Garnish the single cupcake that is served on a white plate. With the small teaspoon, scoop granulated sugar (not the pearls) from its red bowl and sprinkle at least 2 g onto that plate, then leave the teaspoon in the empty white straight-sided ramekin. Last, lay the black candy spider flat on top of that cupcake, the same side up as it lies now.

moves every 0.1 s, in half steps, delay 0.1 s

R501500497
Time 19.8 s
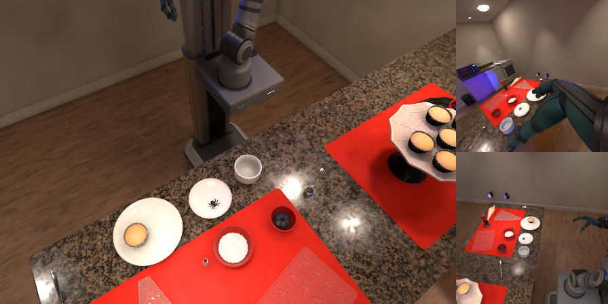C558 R474610435568551448437504422081t513490603i518589604m503590605e530613499

Rm500499500
Ri498500500m500484499
Ri496500500m500463488
Ri496500500m501453468
Ri497500500m502464463
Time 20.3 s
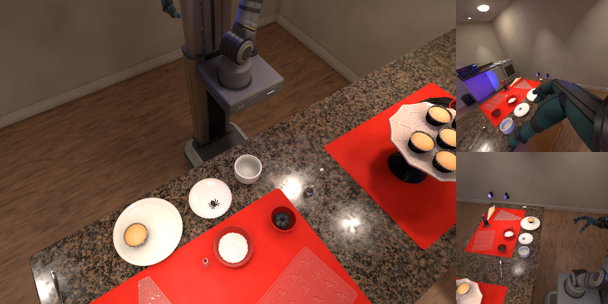C558 R474610435568551448437504422074t513490603i515589604m503563600e530613499

Rm501483472
hold
Rm500498494
Rm500500496
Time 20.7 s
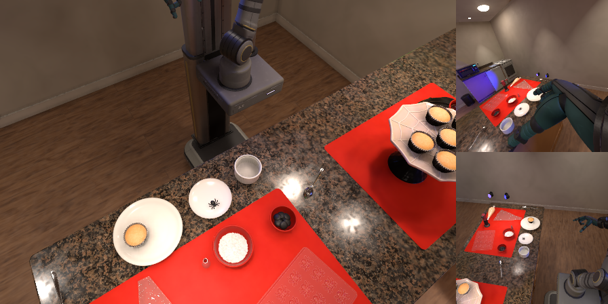C558 R474610435568551448437504422061t513490603i513589604m505537566e530613499

R508504490499498503500t500506501i500495501
R518510483498494508500t500509500i499490498
R539520468497486517500t500512495i500488494e521510505
R559532452494480526500t500513488i500487486e532514505
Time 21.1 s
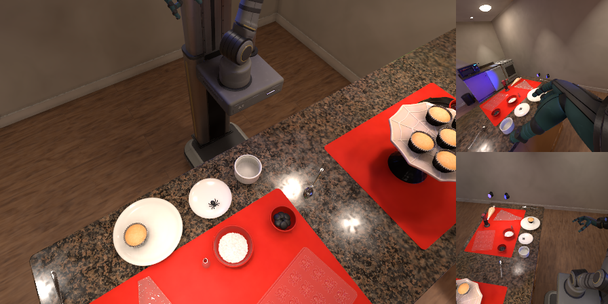C558 R476611434568553449439502421049t513496604i513580604m505537563e530613499

R577540440493474532500t500511487i500489488e537518511
R586546431490470536500t500511491i500490493e538520513
R592550430490468538500t501511496i501489499e533522516
R593550427490468538500t501510498i501490500e525522519
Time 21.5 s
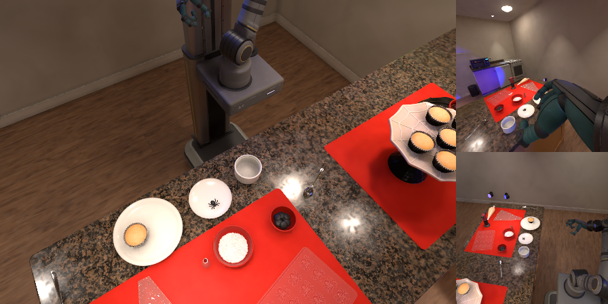C558 R487617426565562456451489414028t513511592i513566591m505537563e535616501

R594550428490468538500t501505499i501495500e523518516
R594550428490468538500i501496500e517516515
R594552428490468538500i500498500e510512515
R594552428490468538500t500501500e508508509
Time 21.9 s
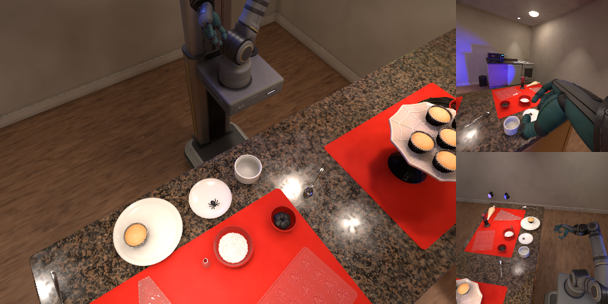C558 R502625415558573463471476408017t514518590i514558592m505537563e539619503

R594552428488468540500t500503500e507504503
R595552430488468540500t500501500i501497499e510502493
R595552430490468538500t500506498i501492497m501500498e507498488
R595552430490468538500t500501500i500498500m501500500e503494483
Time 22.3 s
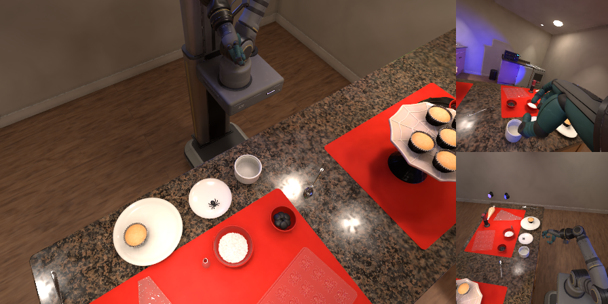C558 R516634404547582468493467406014t514520590i515556591m505537562e540620504

R594552428490466538500t500501501i499502501e497488478
R596552427488466540500m500500501e485482479
R597550429490466538500e471474476
R598550431490468538500i500501500
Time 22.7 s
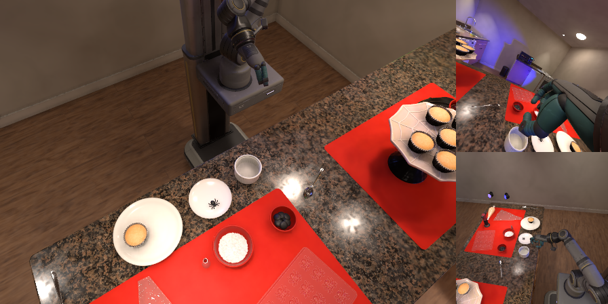C558 R530642393534589471518463409012t514522591i514556592m506537562e540618501

R598550431488468540500
R597554429487468538500
R598558428489466537500
R600566427490464536500
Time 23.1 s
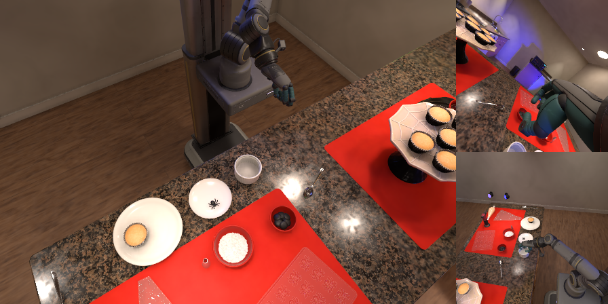C558 R543650384521593471538465415012t514522591i514557592m505537562e535613495

R600574427493462532500
R598584428495460528500
R592582432496462522500
R584574438496466515500
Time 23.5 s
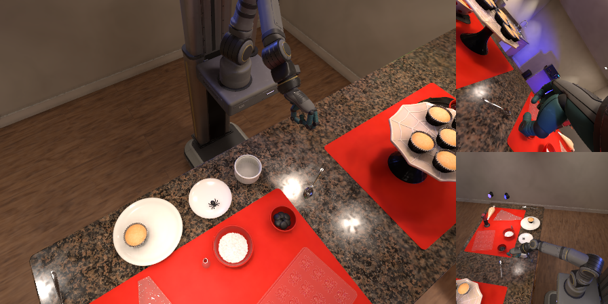C558 R560664372507595471563473427012t514522591i514557592m505537562e525607480

R576566441496468508500
R576572441497468507500
R576586441500468507500
R565586450503472508500
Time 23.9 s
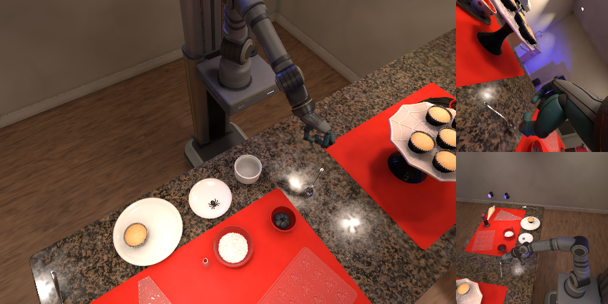C558 R571675363507596471576477440012t514522591i514557592m505537562e509609456

R549570462502480506500
R527544476501488504500
R513522487
hold
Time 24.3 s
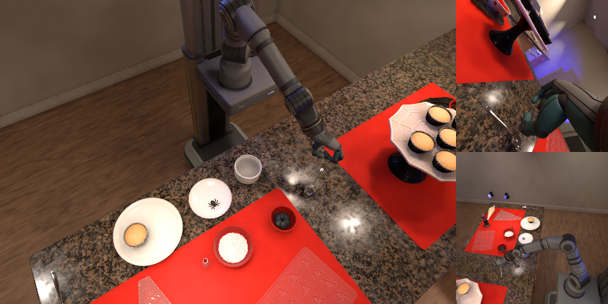C558 R579685357506596473583480449012t514522591i514557592m505537562e509616440

hold
hold
R500512500503500501500
R502526499507502503500
R503554498512506507500
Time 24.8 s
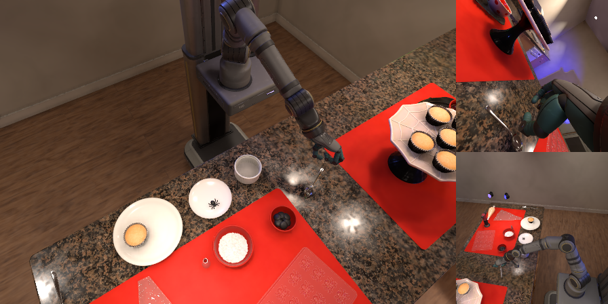C558 R579686357506596473584480449012t514522591i514557592m505537562e510617439

R505578497518510509500
R506592498520510511500
R506596498520510511500
R503582498515508507500
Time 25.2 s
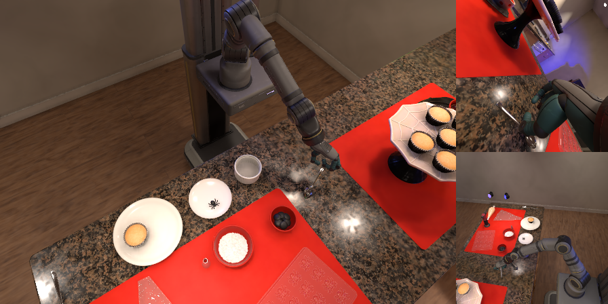C558 R580696357502598481582488444012t514522591i514557592m505537562e514619435

R502564499
R500546500504502502500
R498532501
R500520500
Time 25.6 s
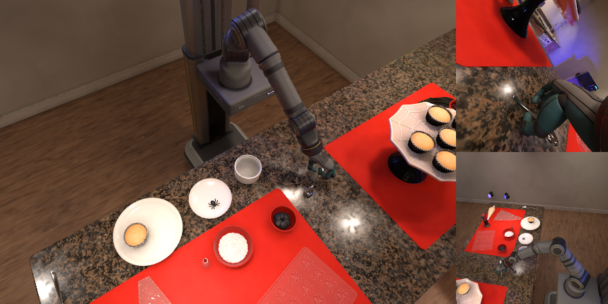C558 R580708357498599487581494441012t514522591i514557592m505537562e518623431

hold
hold
hold
R500504500t500503500i500497500
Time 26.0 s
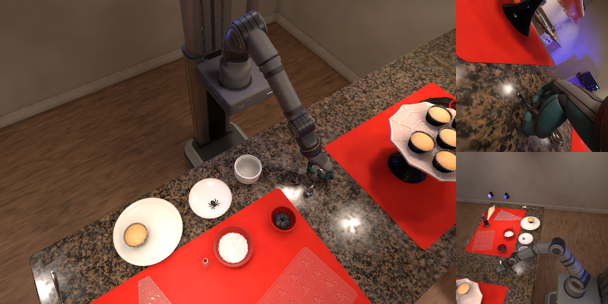C558 R580710357498599488581495441012t514522590i514557592m505537562e518624430

Rt501505500i501495500
hold
R500502500i501495500
Ri500495500
